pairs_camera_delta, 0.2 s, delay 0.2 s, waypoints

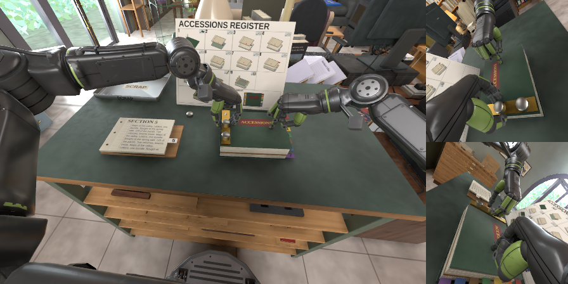R 186 -48 521, -34 53 78, -89 -46 -7, 0, tips 21 44 80, 17 50 125, 6 44 75, -10 40 66, -20 34 61. L 39 -62 515, 0 66 75, -95 24 -21, 27, tips 15 -26 124, 24 -68 126, 6 -68 125, -10 -41 65, -22 -39 57. Base. Head 7 49. Camera 429, 0 -66 -75

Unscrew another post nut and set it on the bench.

R: position x=+1 y=+8 z=+9 rotation rx=-0.6 ry=+0.5 rz=-0.7 thumb thumb_x=+0 thumb_y=+0 thumb_z=+0 index index_x=+0 index_y=-1 index_z=-1 middle middle_x=+0 middle_y=-1 middle_z=-1 ring ring_x=+0 ring_y=+0 ring_z=+0 little little_x=+0 little_y=+0 little_z=+0 | L: position x=-1 y=-2 z=+3 rotation rx=-0.1 ry=+29.0 rz=+33.0 grip=-1 thumb thumb_x=+0 thumb_y=-1 thumb_z=+0 middle middle_x=+0 middle_y=+0 middle_z=+0 ring ring_x=+0 ring_y=+0 ring_z=+1 little little_x=+0 little_y=+0 little_z=+1 | base forward=+0 left=+0 turn_left=+0.0
